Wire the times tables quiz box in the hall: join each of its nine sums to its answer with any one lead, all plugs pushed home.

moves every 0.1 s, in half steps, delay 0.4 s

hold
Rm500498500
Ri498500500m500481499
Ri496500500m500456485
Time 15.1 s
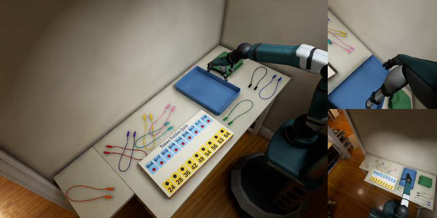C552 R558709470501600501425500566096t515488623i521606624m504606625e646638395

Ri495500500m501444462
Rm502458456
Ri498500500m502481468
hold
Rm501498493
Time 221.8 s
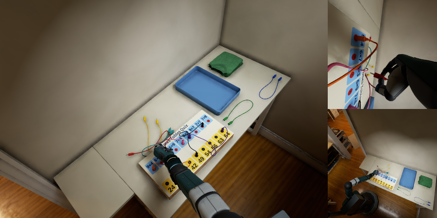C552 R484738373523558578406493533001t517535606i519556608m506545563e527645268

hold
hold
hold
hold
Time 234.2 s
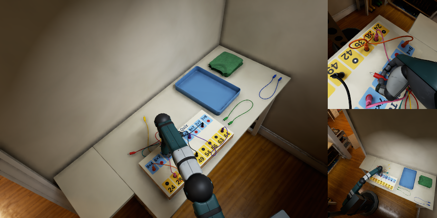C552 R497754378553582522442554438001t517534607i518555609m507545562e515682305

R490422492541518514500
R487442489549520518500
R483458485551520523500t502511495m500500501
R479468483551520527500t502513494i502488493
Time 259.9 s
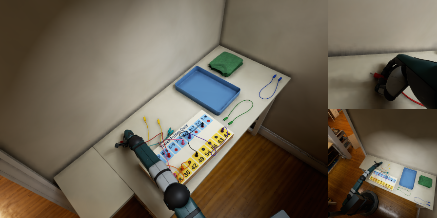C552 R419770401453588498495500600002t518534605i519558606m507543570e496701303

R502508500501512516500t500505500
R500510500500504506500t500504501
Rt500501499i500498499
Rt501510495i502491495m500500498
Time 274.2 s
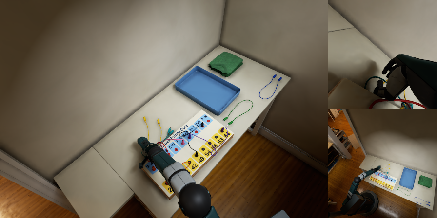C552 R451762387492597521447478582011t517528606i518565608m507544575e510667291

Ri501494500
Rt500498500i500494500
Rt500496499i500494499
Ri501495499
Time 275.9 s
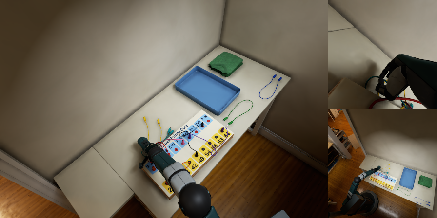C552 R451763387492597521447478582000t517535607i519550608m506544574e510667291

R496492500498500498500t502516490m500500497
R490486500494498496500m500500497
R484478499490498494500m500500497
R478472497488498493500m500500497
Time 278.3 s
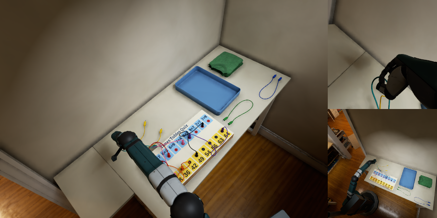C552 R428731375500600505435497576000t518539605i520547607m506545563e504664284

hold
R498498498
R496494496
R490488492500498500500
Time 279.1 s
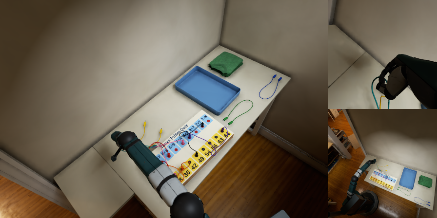C552 R427730374500600505435497576000t518539605i520547607m506545563e504664284

R487482485500498500500
R491486488500498500500
R492492494
hold
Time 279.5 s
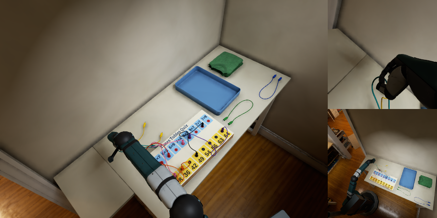C552 R425727371500600505433497574000t518539605i520547607m506545563e503663283

hold
hold
hold
hold
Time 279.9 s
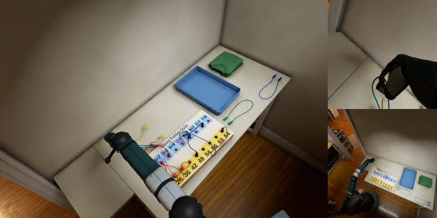C552 R422724369500600505432496573000t518539605i520547607m506545563e503663282

R506496502
R512494505
R520490509500504500500
R527486515500506500500
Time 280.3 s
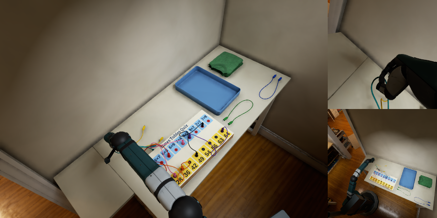C552 R422724369500600505432496573000t518539605i520547607m506545563e502663282

R533482518500506500500
R535482518500506500500
R537482520500506498500
R537482520500506498500
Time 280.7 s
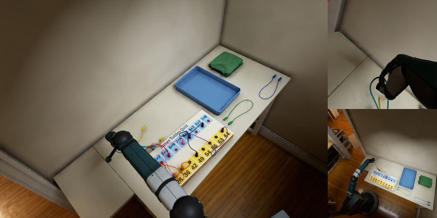C552 R425722370500600505433496574000t518539605i520547607m506545563e504662281

R537482520500506500500
R537484518500508500500
R537484518500508500500
R539484518500506500500
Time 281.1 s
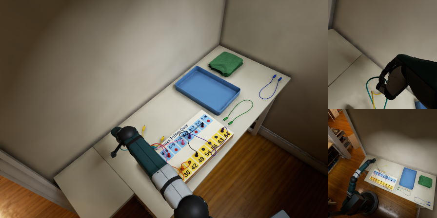C552 R432719374500600505436497577000t518539605i520547607m506545563e507660282

R539484518500506498500
R539486518500506498500
R539486518500506500500
R539486516500508500500
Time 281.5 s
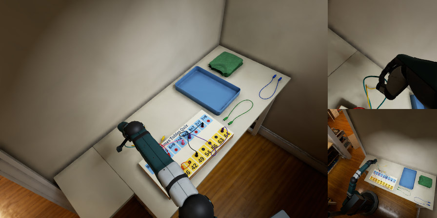C552 R440715378500600505440496580000t518539605i520547607m506545563e510658282

R541486516500508500500
R539486516500506500500
R539486516500506500500
R539482516500506500500
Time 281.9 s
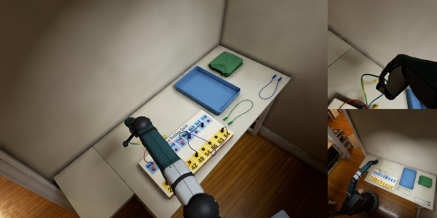C552 R448712382501600505444497583000t518539605i520547607m506545563e514657282

R537478516500506500500
R533474516500506500500
R531470512500506500500
R529468511
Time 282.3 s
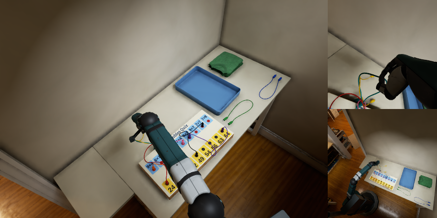C552 R457709385501600505448497586000t518539605i520547607m506545563e517656282

R526466509500504498500
R520468507500504500500
R514476505
R508484502
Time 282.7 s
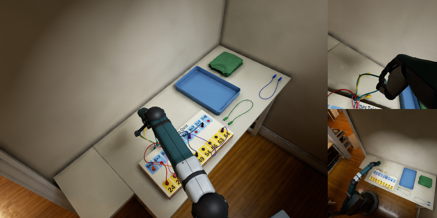C552 R464703388501600505452496588000t518539605i520547607m506545563e520655282

R504492502
hold
hold
hold
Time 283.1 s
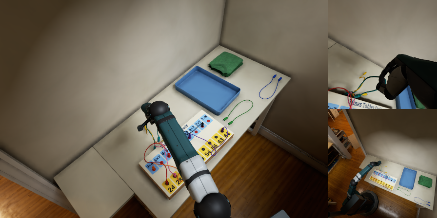C552 R468697389501600505455496589000t518539605i520547607m506545563e521655283

hold
hold
hold
hold
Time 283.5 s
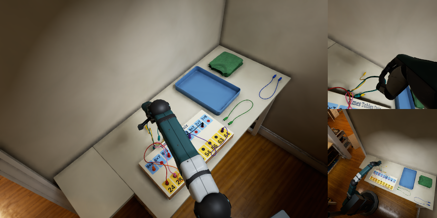C552 R469696389501600505455496589000t518539605i520547607m506545563e521655283

hold
hold
hold
hold
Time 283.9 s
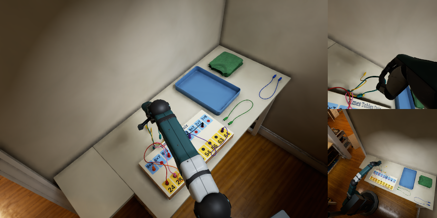C552 R469696389501600505455496589000t517539605i520547607m506545563e521655283

hold
hold
hold
hold
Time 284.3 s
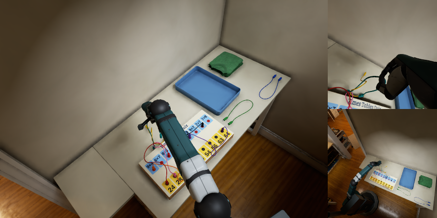C552 R469696389501600505455496589000t517539605i520547607m506545563e521655283

hold
hold
hold
hold
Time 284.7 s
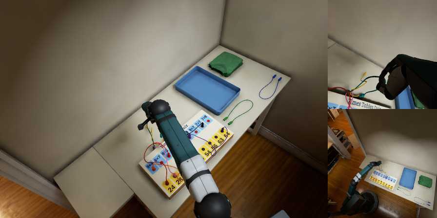C552 R469696389501600505455496589000t517539605i520547607m506545563e521655283

R500494500
R502486500502500502500
R502476502506500504500
R502466502510500504500
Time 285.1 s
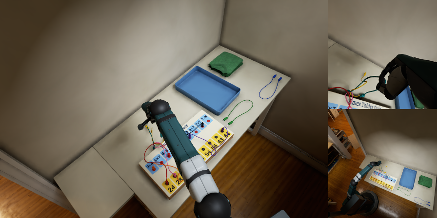C552 R469696389501600505455496589000t517539605i520547607m506545563e521655283

R502460504512500505500
R502458502512500505500
R502458502512502505500
R502458504512502507500
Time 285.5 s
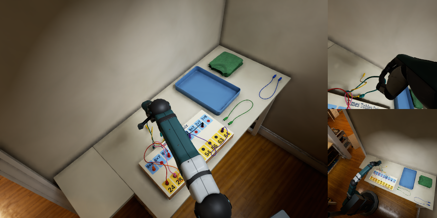C552 R469693390500600507455494589000t517539605i520547607m506545563e521654282

R502458504512500505500
R502460504512500505500
R504460502512502505500
R504458502512502505500
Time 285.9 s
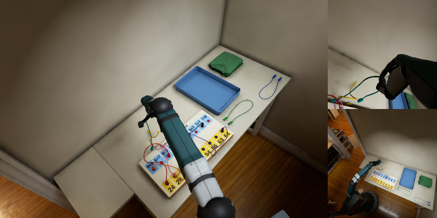C552 R469684391497599515455485588000t517539605i520547607m506545563e523652279

R502458504510500504500
R502458504512500505500
R502460504512500505500
R502464502510502504500
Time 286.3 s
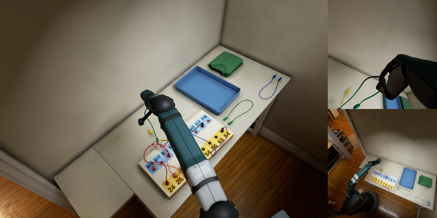C552 R469675392493597524457475587000t517539605i520547607m506545563e524650277

R502474502508502504500
R500484502
R500492500502500500500
hold
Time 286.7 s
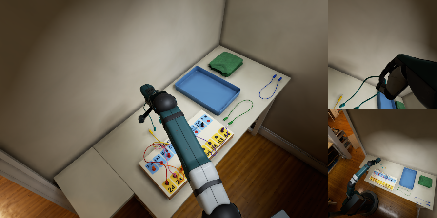C552 R470666393490594532458467584000t517539605i520547607m506545563e525649275

hold
hold
hold
hold
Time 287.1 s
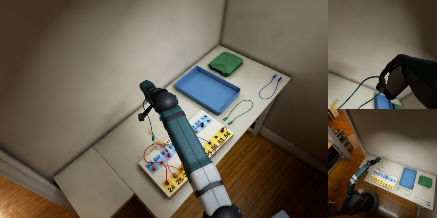C552 R470662394488593536459463583000t517539605i520547607m506545563e525649275

hold
hold
hold
hold
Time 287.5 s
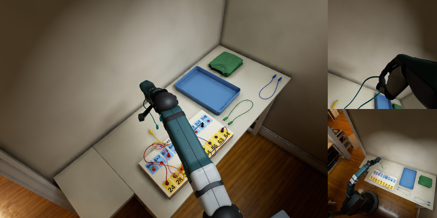C552 R470662394488593536459463583000t517539605i520547607m506545563e525648275

hold
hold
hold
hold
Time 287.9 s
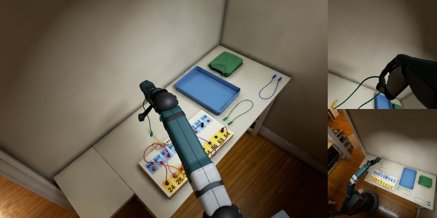C552 R470662394488593536459463583000t517539605i520547607m506545563e525648275

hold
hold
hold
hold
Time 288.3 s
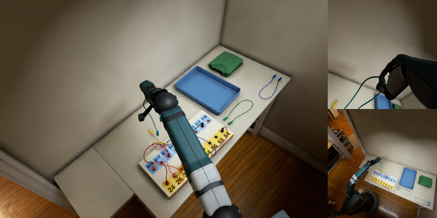C552 R470662394488593536459463583000t517539605i520547607m506545563e525648275

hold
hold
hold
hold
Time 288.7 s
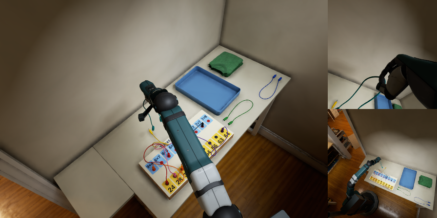C552 R470662394488593536459463583000t517539605i520547607m506545563e525648275

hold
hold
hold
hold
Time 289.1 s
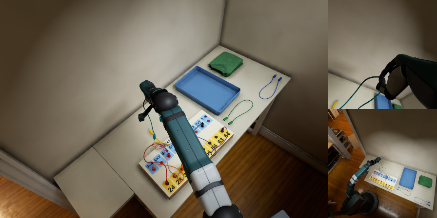C552 R470662394488593536459463583000t517539605i520547607m506545563e525648275

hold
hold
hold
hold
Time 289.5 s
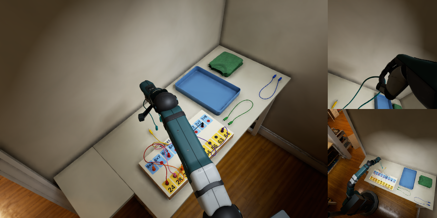C552 R470662394488593536459463583000t517539605i520547607m506545563e525648275

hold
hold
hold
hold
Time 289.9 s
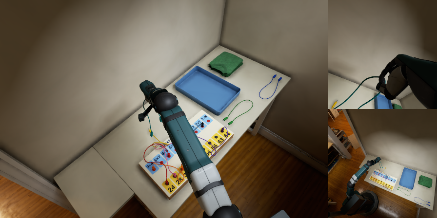C552 R470662394488593536459463583000t517539605i520547607m506545563e525648275

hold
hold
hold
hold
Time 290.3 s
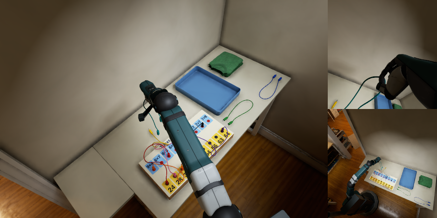C552 R470662394488593536459463583000t517539605i520547607m506545563e525648275

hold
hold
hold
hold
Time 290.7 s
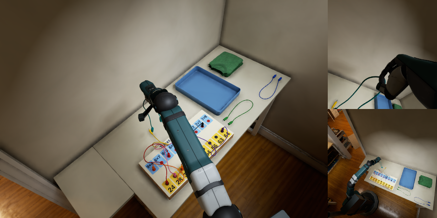C552 R470662394488593536459463583000t517539605i520547607m506545563e525648275

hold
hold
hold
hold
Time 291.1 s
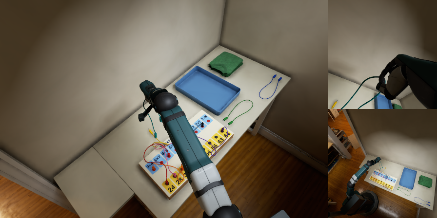C552 R470662394488593536459463583000t517539605i520547607m506545563e525648275

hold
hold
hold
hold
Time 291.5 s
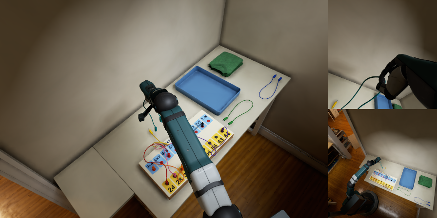C552 R470662394488593536459463583000t517539605i520547607m506545563e525648275

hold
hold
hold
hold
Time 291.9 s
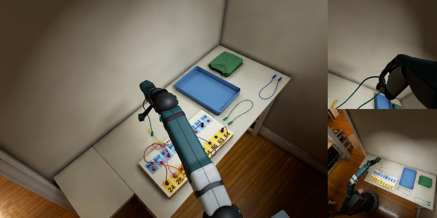C552 R470662394488593536459463583000t517539605i520547607m506545563e525648275

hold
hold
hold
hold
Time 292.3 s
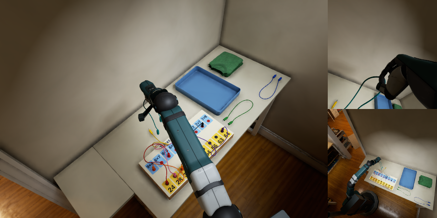C552 R470662394488593536459463583000t517539605i520547607m506545563e525648275

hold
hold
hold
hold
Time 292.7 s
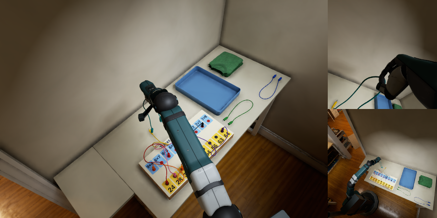C552 R470662394488593536459463583000t517539605i520547607m506545563e525648275

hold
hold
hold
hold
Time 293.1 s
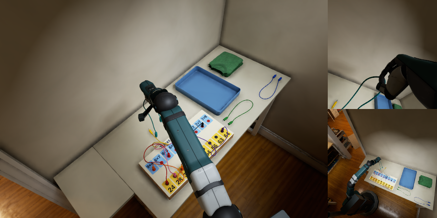C552 R470662394488593536459463583000t517539605i520547607m506545563e525648275

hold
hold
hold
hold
